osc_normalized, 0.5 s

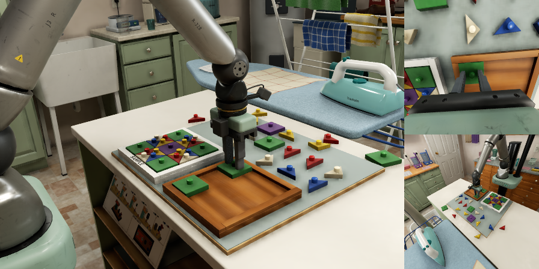R 527 -32 49, 0 0 -100, 1 -100 0, 28. Base. Camera 35 -686 473, 49 78 -40, 83 -56 -7

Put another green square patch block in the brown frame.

[0.168, 0.067, 0.125, 0.000, 0.001, -0.014, 0.49, 0.000, 0.000, 0.000]
